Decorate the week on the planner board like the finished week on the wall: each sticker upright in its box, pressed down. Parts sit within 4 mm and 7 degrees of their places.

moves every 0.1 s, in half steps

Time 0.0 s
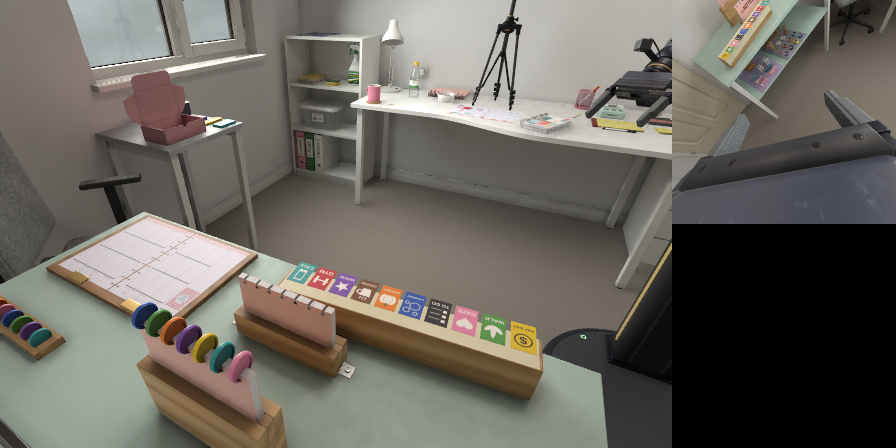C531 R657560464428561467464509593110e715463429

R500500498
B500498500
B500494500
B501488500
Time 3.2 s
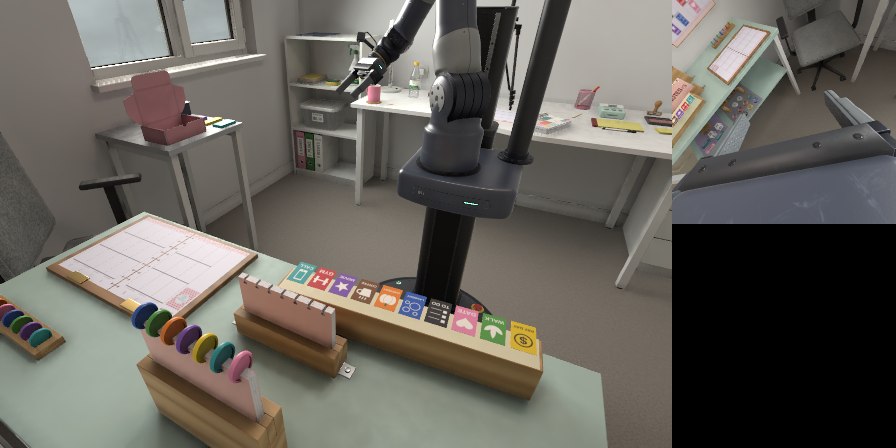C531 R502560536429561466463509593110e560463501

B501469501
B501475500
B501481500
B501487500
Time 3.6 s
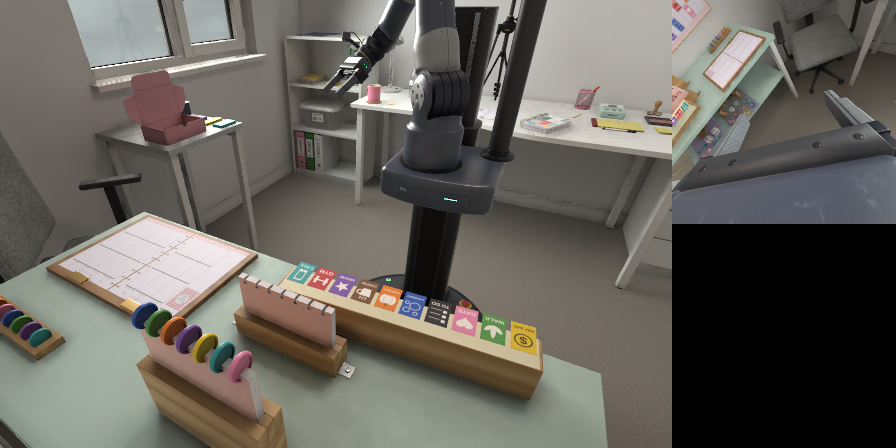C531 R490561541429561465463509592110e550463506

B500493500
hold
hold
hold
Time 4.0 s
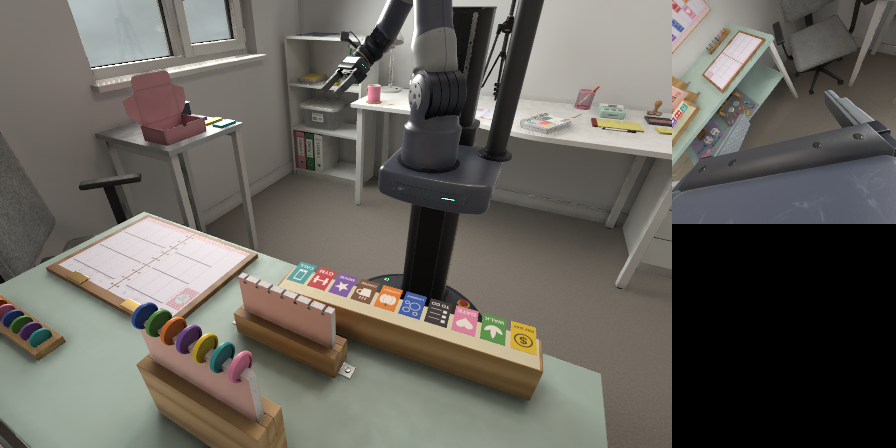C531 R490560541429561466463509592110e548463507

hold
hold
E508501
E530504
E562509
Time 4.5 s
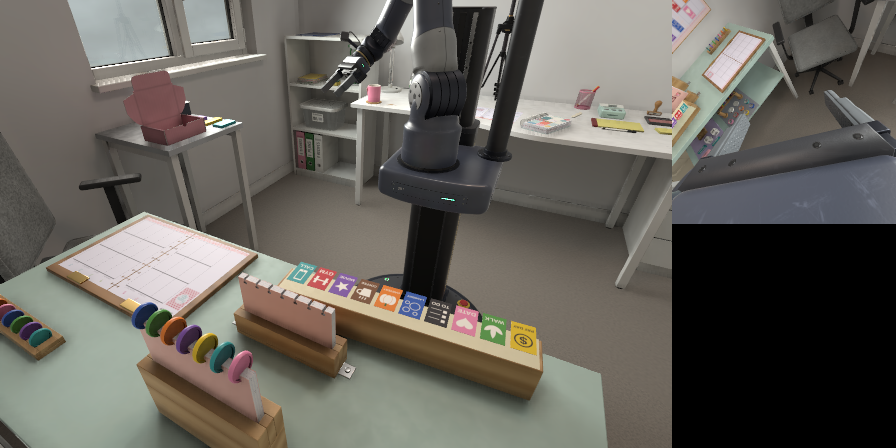C531 R490560541429561466463509592110e548463507

E595514
E619517
E631519
E628518
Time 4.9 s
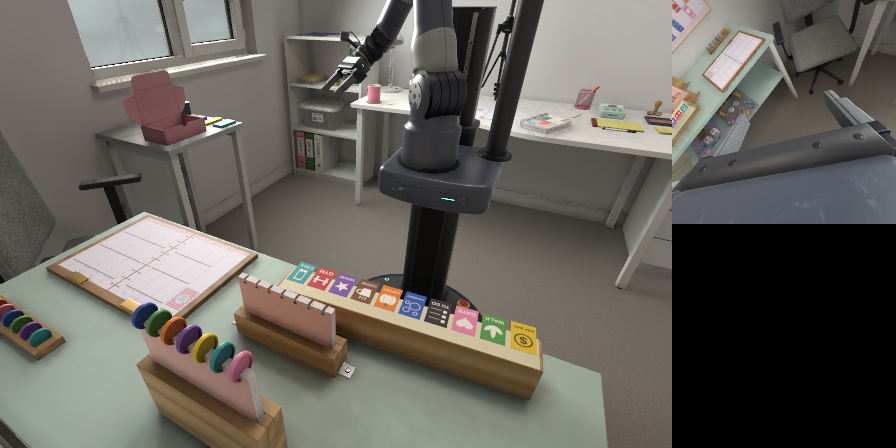C531 R490560541429561466463509592110e548463507

E609516
E576511
hold
hold
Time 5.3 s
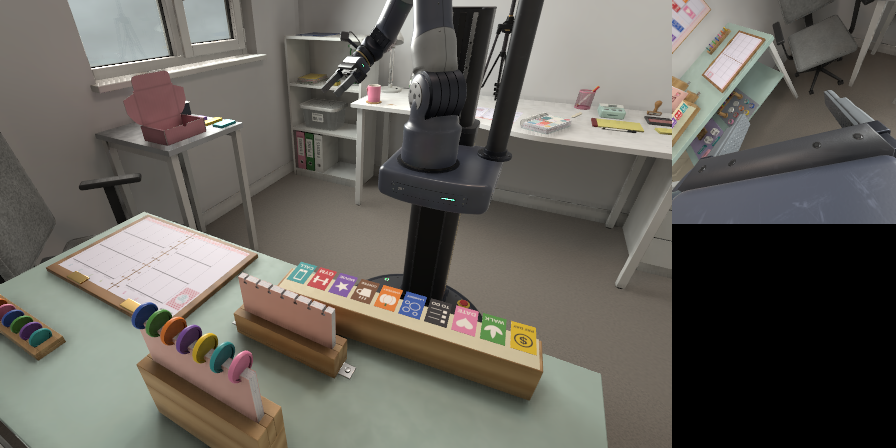C531 R490560541429561466463509592110e548463507

hold
hold
hold
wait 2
R491502474494496500500
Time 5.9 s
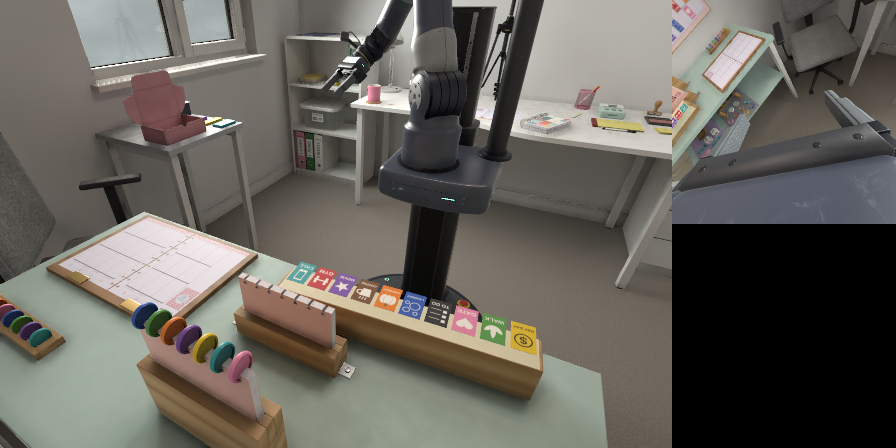C531 R489560541429561465463509592110e548463507

R480506444490492499500
R471510418487488499500
R465514399486484501460
R461514393486482501460
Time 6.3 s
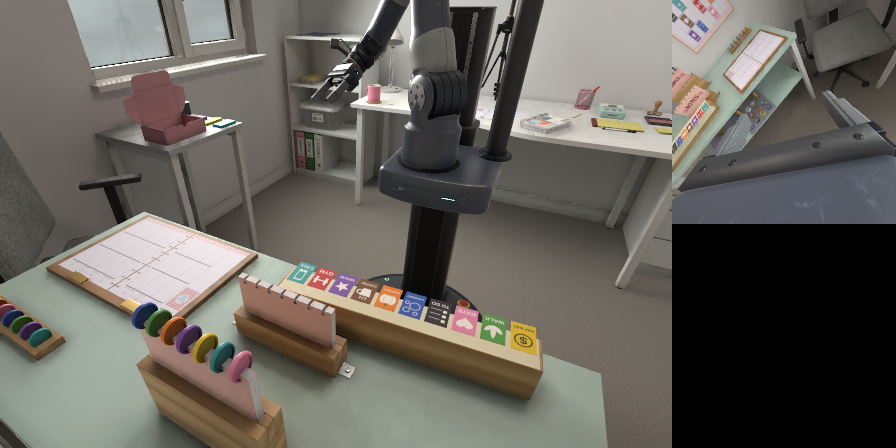C531 R482563522433556452454518587100e545462505

R463516392489480501460
R467516393492480500460
R469518394494480500460
R471520391496480502464
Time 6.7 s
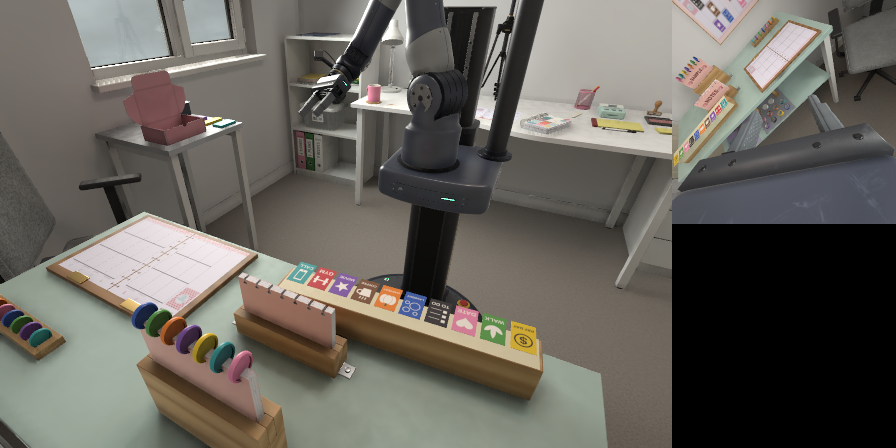C531 R475567498441553439441523577064e538463502

R474520391499480501500
R480522393500482503500
R481524392500480503500
R487524392503480503500
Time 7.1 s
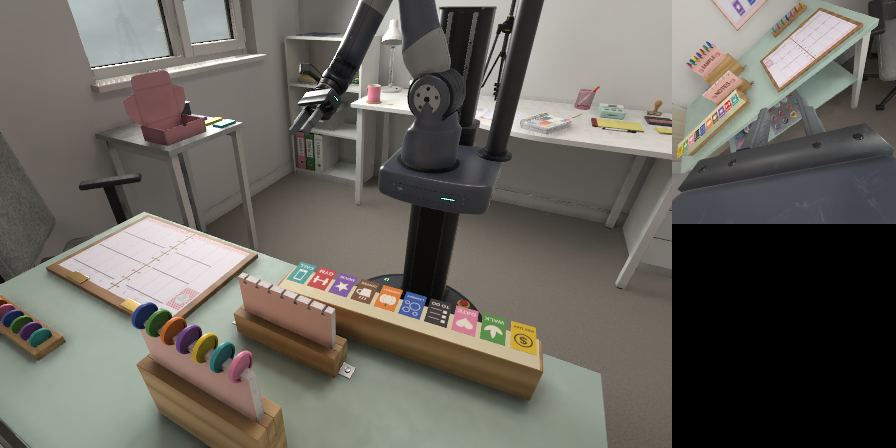C531 R470572475450553431430522568042e529464497

R490526392506482503500
R495528391506482503500
R500528392506482503500
R505530392507482504500
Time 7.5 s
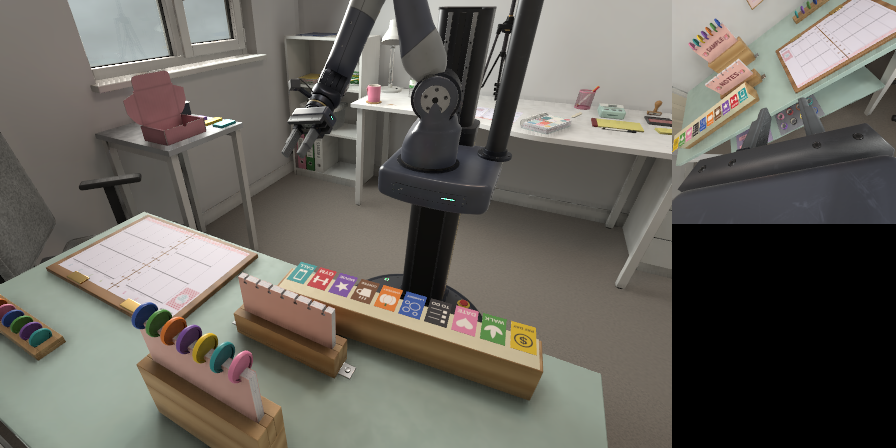C531 R469578451459555427421518558042e521466488

R510532396507484504500
R514534394507486504500
R517534397507486504500
R521536395507488504500
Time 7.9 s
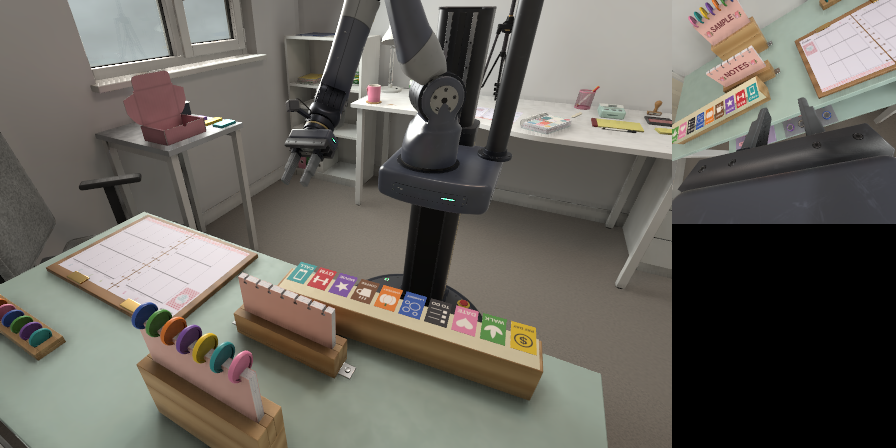C531 R473586428466558426414513550042e513469475

R523538400506490505500
R524538401506490505500
R523540400506490505500
R523540400503492508500
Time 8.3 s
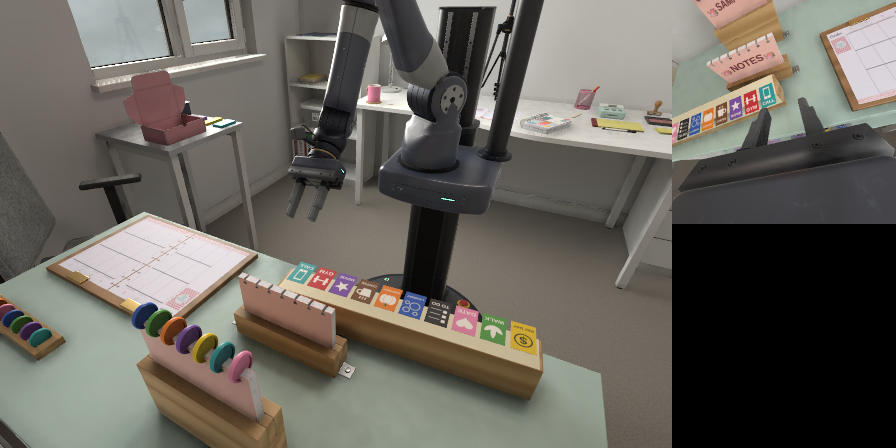C531 R478595405469561427411507544042e508475456

R520538405502494510500
R516534423499494510500
R510524444498494509500
R504514466497496506500
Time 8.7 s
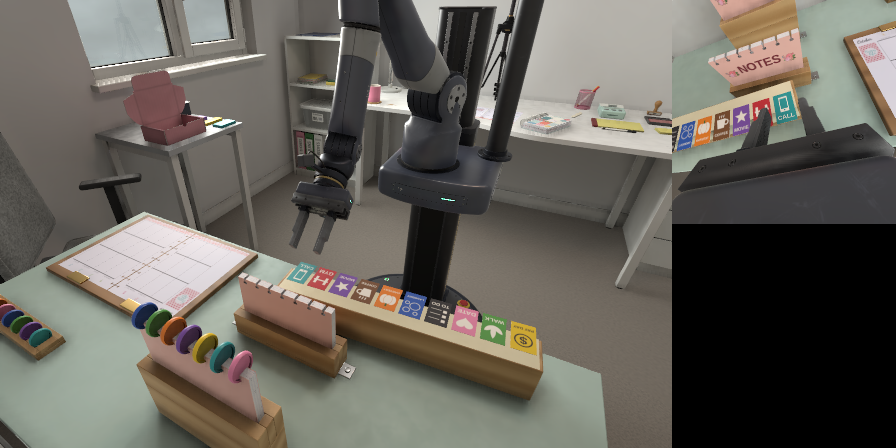C531 R481601390468558425408501540042e507483440

R505508480
R501502490499500501500
hold
R500500500
hold
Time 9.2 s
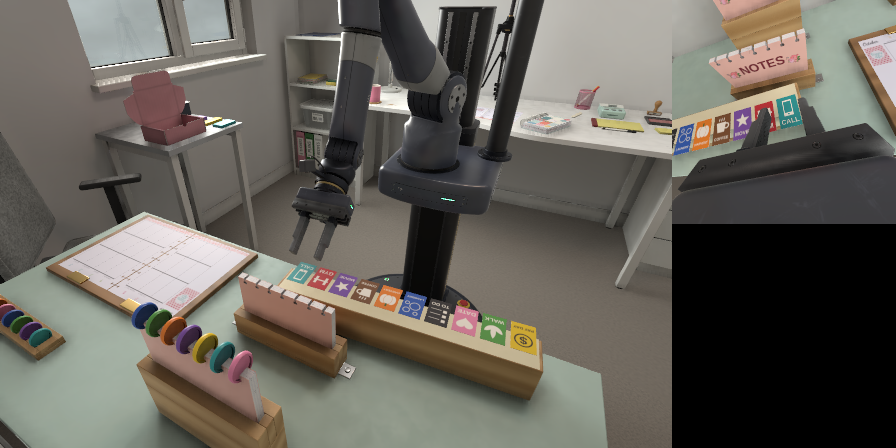C531 R481602387467557425408500540042e507484437

hold
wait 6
R502508504
R502516504
R500518503
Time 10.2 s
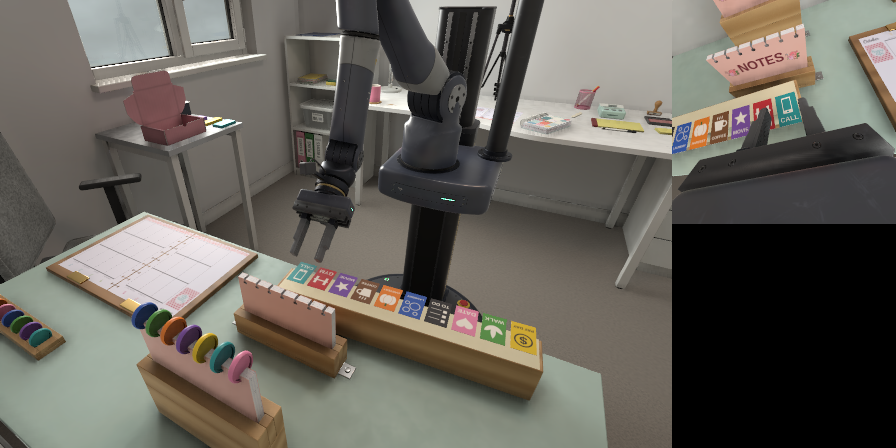C531 R481604388467557425408500540042e506486436

R500518503
R500518503
R500518503
hold
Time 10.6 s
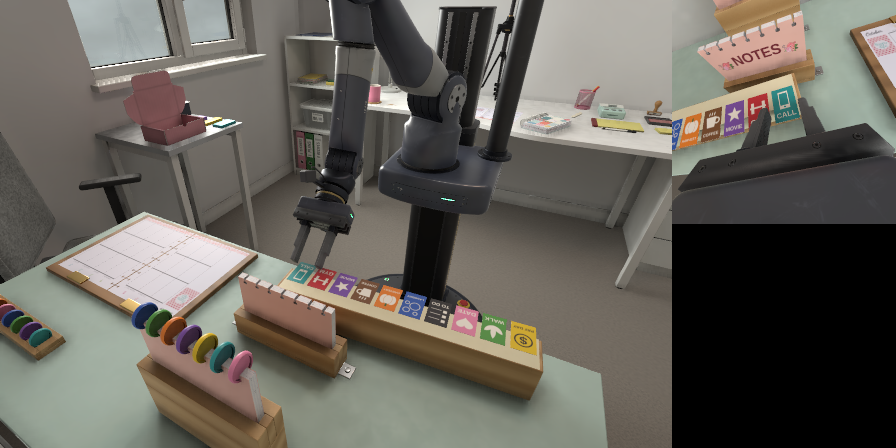C531 R481608388467558425408500540042e503490434

R500502500
R500500500
hold
hold
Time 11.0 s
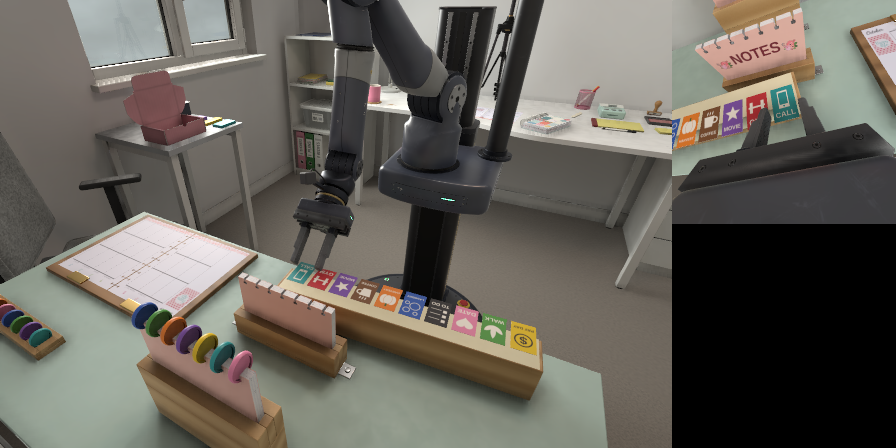C531 R481609388467557425408500540042e502491434

R500504500
R500508500
R500510500
R500506500
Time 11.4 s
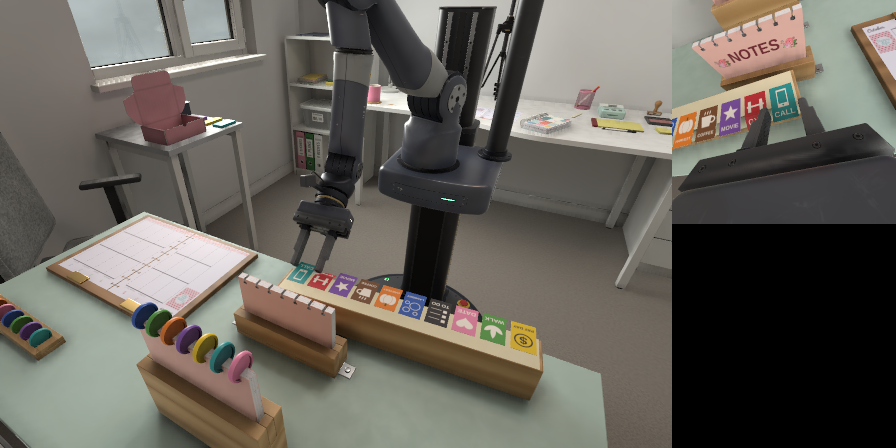C531 R481610388467557425408500540042e502492433

hold
R501500501
R500500503500498500484
hold
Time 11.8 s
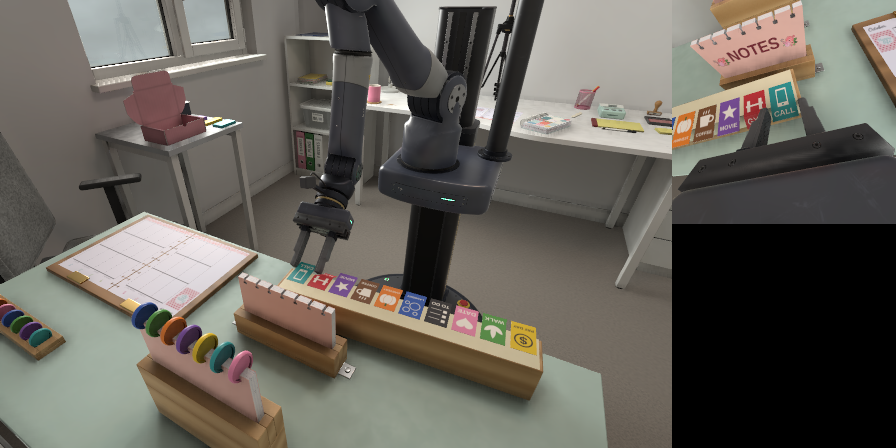C531 R481611388468557425408500539040e501493433

hold
hold
R501498501
hold
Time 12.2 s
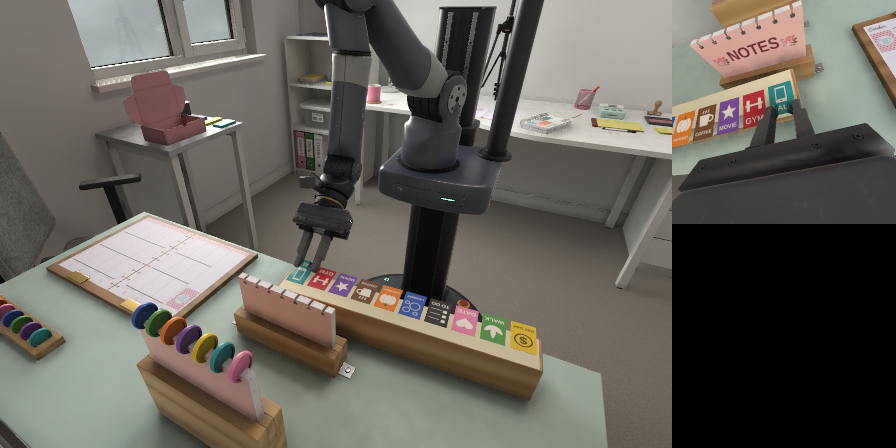C531 R481611388468557425408500539026e501493433

hold
hold
R500498500499500501500
hold
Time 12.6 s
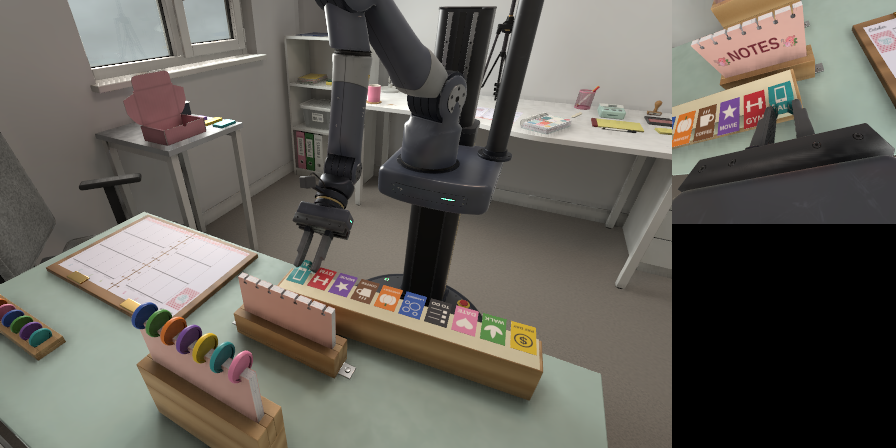C531 R481611388468557424408500539026e501493433

hold
R501494501
R501490501
R500480503
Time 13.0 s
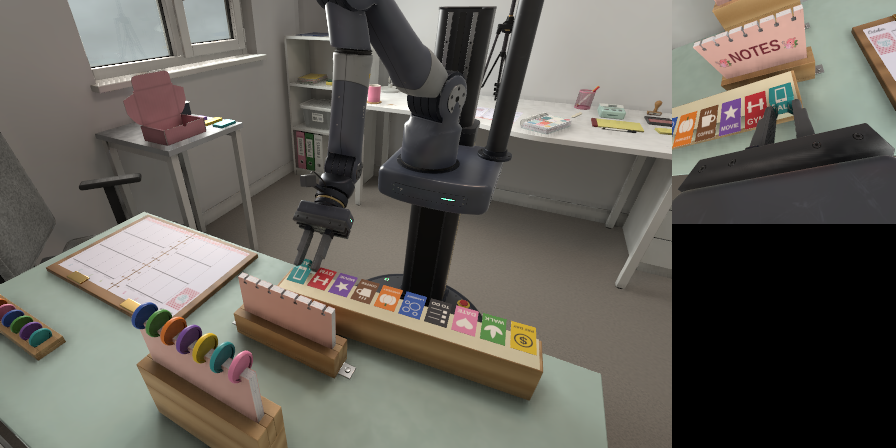C531 R481610388468557424408500539026e502492433

R499468501
R500462500
R501460501
R501468501
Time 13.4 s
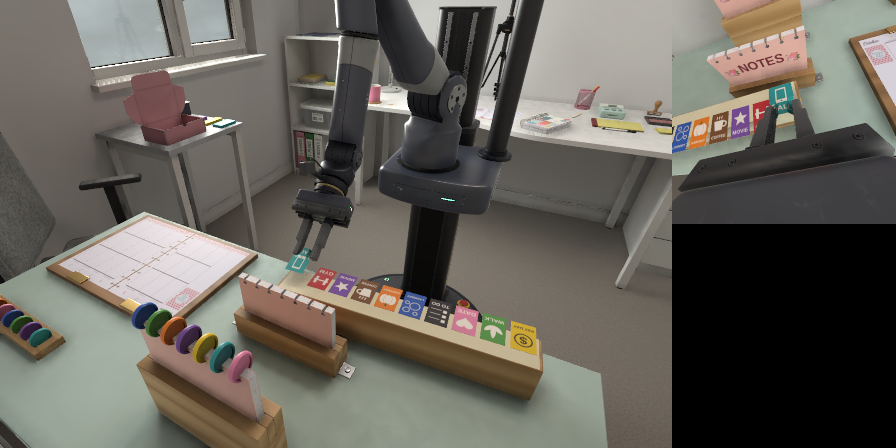C531 R481602388468557424408500539026e506485438

R500480500
R500492500501500499500
hold
hold
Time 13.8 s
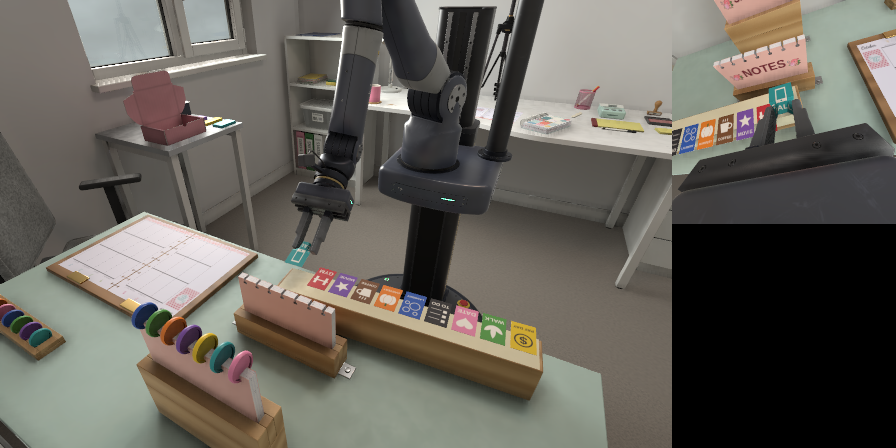C531 R481600388468558425408500539026e509482439

hold
R475500504501502496500
R448500507502504489500
R423504509502504486500
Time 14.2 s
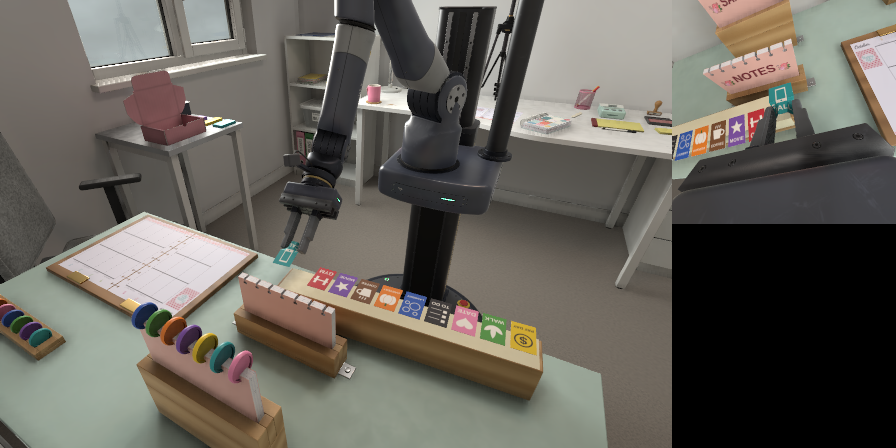C531 R473600389470560426409505541026e507482442

R404510511503502484500
R396516514505500488500
R393516514505500491500
R397516513505500494500
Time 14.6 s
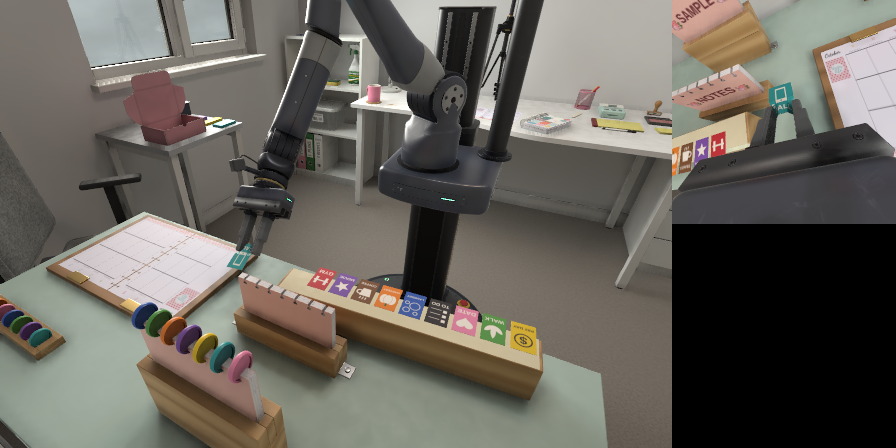C531 R450603391475565428410512541026e497487448

R397518513505500497500
R395520516507500498500
R398518518507500498500
R396518520507502501500
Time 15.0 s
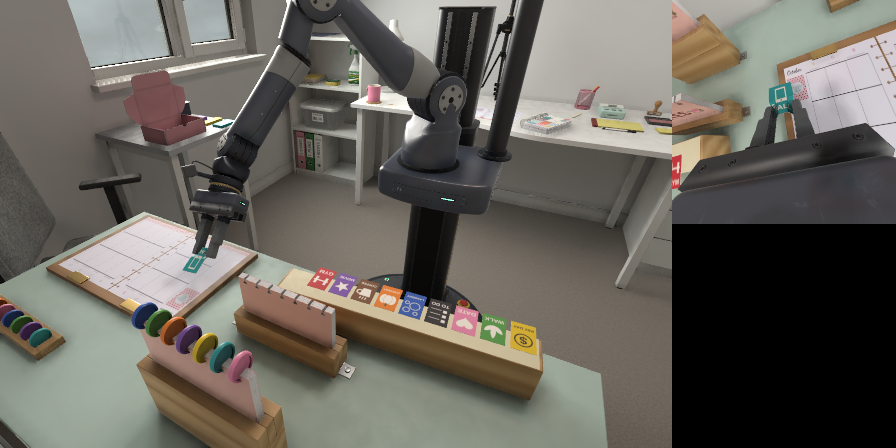C531 R427608395477569431410511542026e487497451

R398518518507504504500
R395520519506504505500
R399518520506504508500
R419514516506504508500
